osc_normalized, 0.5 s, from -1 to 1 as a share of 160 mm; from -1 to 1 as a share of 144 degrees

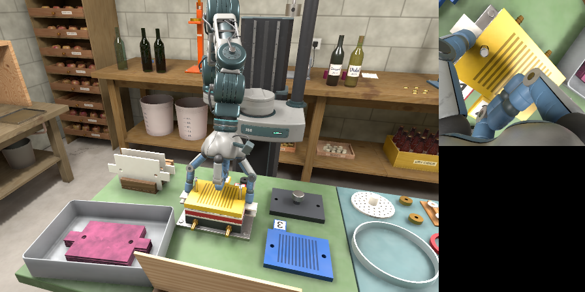R 585 -39 81, 34 0 -94, -2 -100 0, 138, tips 0 -76 158, -23 0 97, 0 82 156, 14 0 130. Base. Camera 1117 77 510, -86 -19 -48, -22 98 1

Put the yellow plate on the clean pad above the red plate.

[0.002, 0.000, -0.005, 0.000, 0.000, 0.000, -0.56, 0.000, -0.002, 0.027, 0.000, 0.000, 0.000, 0.000, 0.017, 0.014, 0.000, 0.000, 0.000, 0.000, 0.000, 0.000]
